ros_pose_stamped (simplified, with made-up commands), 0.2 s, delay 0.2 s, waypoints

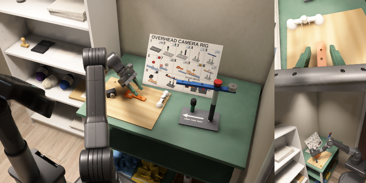R 637 208 63, 3 -71 -71, -100 -5 0, 46. Camera -343 -483 1143, 60 43 -67, 56 -83 -3
pose: {position: {x: 0.6374, y: 0.2081, z: 0.0626}, orientation: {x: 0.668, y: -0.638, z: 0.278, w: 0.265}}
gripper: {position: 0.0457}

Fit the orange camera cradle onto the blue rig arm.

pose: {position: {x: 0.6368, y: 0.2083, z: 0.0299}, orientation: {x: 0.668, y: -0.638, z: 0.277, w: 0.265}}
gripper: {position: 0.0467}
